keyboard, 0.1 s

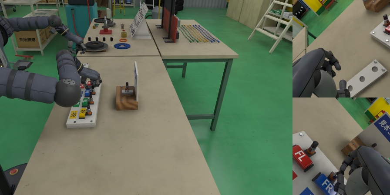R -252 564 987, 5 100 2, 91 -6 40, 2, tips 18 34 106, 18 56 108, 6 45 62, -10 43 56, -22 42 51. L -400 499 1286, 5 100 0, -100 5 2, 14, tips 17 -27 106, 18 -67 108, 7 -44 74, -10 -40 66, -21 -39 60. Base. Camera 621, 2 52 85, 100 -3 0

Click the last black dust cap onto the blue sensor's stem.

R> r1 x2 L> x1
